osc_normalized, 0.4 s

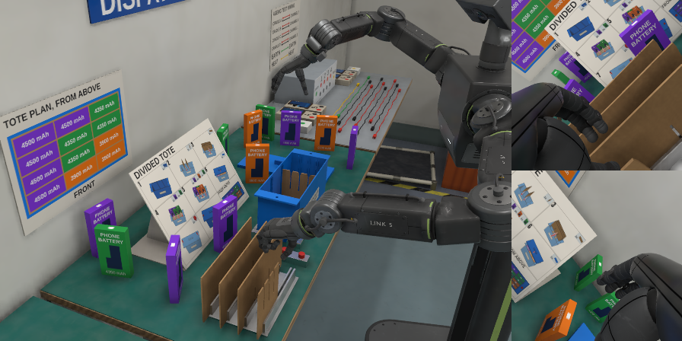R 561 -200 364, 0 0 -100, 100 0 0, 81, tips 13 -10 103, 18 89 104, 3 90 105, -11 90 102, -24 88 86. L 535 373 178, 15 -7 -99, -91 37 -17, 28, tips 13 -19 104, 20 -60 105, 5 -60 105, -8 -34 55, -18 -33 50. Base. Camera 462 1233 839, 12 -87 -47, -99 -15 2

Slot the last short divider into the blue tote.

[0.000, 0.000, 0.000, 0.000, 0.000, 0.000, -1.00, 0.000, 0.000, 0.000, 0.000, 0.000, 0.000, 0.000, 0.000, 0.000, 0.000, 0.000, 0.000, 0.000, 0.000, 0.000, 0.010, 0.120, -0.005, -0.003, 0.009, 0.095, 0.30, 0.000, 0.000, 0.000, 0.000, 0.000, 0.000, 0.000, 0.000, 0.000, 0.000, 0.000, 0.000, 0.000, 0.000, 0.000, 0.000, 0.000, 0.000]
